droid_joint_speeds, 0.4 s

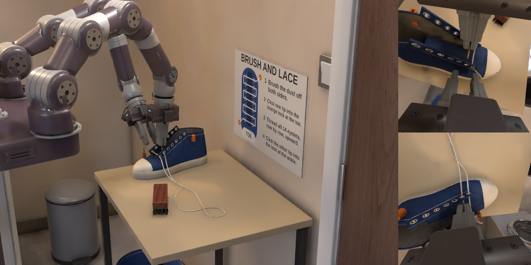R joints -22 43 23 79 4 39 110, 458 -18 112, -10 0 -100, -100 1 10, 2. L joints 1 61 -1 107 76 41 -162, 456 55 91, 2 -64 -77, -100 -2 -1, 26. Torso joints 789. Base. Camera -353 -1557 782, 50 80 -35, 85 -53 -1

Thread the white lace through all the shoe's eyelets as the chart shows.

[0.00, 0.01, 0.00, -0.01, 0.00, -0.01, 0.00, 1.00, 0.00, 0.01, 0.00, -0.01, 0.00, 0.00, 0.01, 0.73, 0.000, 0.000, 0.000, 0.000]
